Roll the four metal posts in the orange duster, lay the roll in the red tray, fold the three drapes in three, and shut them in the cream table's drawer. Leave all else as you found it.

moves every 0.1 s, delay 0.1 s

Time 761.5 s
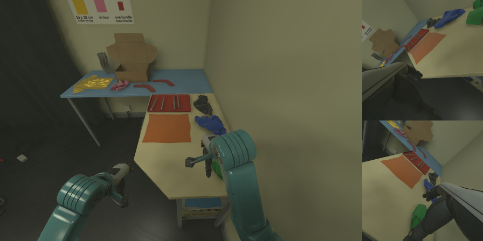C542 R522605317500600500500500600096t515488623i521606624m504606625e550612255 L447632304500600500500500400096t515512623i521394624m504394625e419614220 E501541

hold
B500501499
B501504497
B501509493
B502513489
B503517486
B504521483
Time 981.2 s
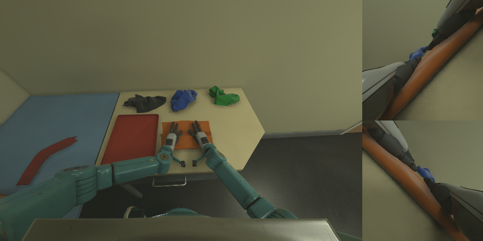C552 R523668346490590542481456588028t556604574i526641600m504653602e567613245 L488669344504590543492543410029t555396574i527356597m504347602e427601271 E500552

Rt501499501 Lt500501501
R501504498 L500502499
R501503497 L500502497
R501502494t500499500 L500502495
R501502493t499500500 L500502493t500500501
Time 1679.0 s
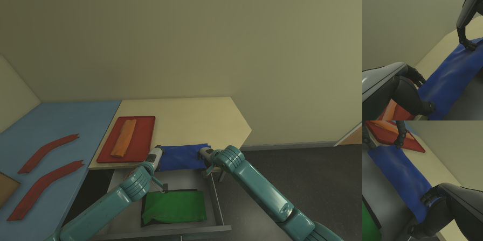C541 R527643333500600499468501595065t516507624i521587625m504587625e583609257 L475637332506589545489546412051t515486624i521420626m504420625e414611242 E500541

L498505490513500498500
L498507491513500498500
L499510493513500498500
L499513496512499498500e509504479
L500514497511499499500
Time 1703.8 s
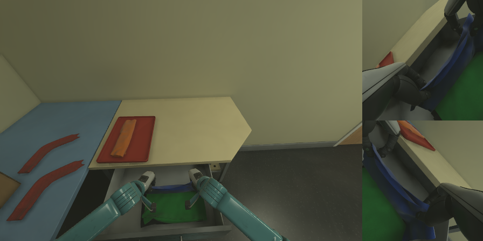C541 R514663317499600504472496596000t514540623i517555625m504554625e577615243 L465663313500600505484505401001t517461624i522446625m504445625e409610235 E500541

R500504494 L500504494499500500500
R500503496 L500503496
hold
hold
hold
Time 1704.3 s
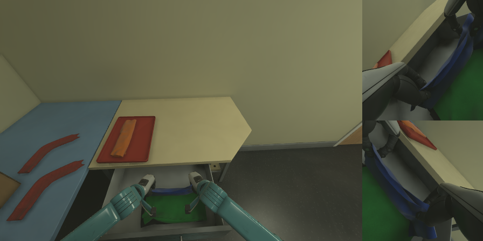C541 R514664315499600503472497596000t514540623i517555625m504554625e577615242 L465664311500600504484504401001t517461624i522446625m504445625e409611234 E500541

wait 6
R500499499499499499500 L500500499
R500498497 L500500498
R501497496500498500500 L500501497
R500496494500497500500 L500501496499500500500
R500495493499497500500 L500500495
R500495493499497500500 L500500495499500500500
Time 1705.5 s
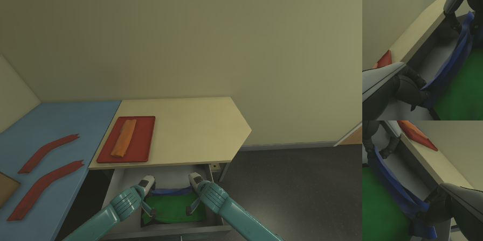C541 R514663312500600502469498595000t514540623i517555625m504554625e579615241 L465664310500600503484503401001t517461624i522446625m504445625e408611233 E500541

R500497493499497500500 L500501495499500500500
R501499492499498499500 L501502495
R501499492499498499500 L501502495499501500500
R500500492499498500500 L501502495
R500501492499497500500 L500502495499500500500
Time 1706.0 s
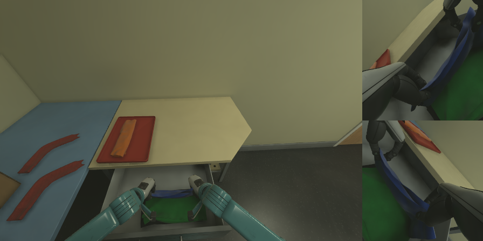C541 R515662308500600501464500593000t514540623i517555625m504554625e581614240 L465665307500600501483501401001t517461624i522446625m505445625e408610231 E500541

R500501492 L500502495
R500500494499498500500 L500502496
R500500496 L500501497499500500500
hold
L500500500
